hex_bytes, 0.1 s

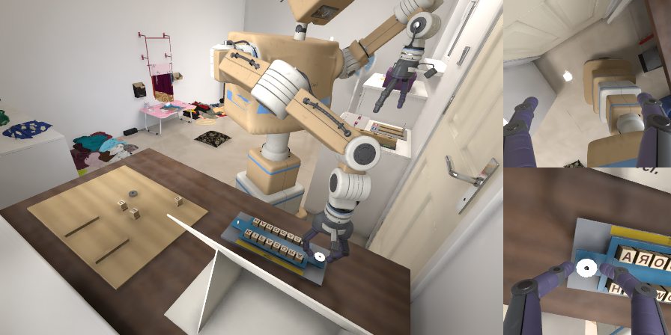R 233 506 391, 0 100 0, -95 0 32, 32, tips 0 -25 146, 0 24 147. L 491 203 776, 0 100 0, -84 0 -54, 126, tips 0 75 146, 0 -74 147. Base. Camera 1292, 5 54 84, 100 -10 0

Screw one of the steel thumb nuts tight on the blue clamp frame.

7F480180380A801553BDF800800800800800800800800800800800800000800800800800800800800800800
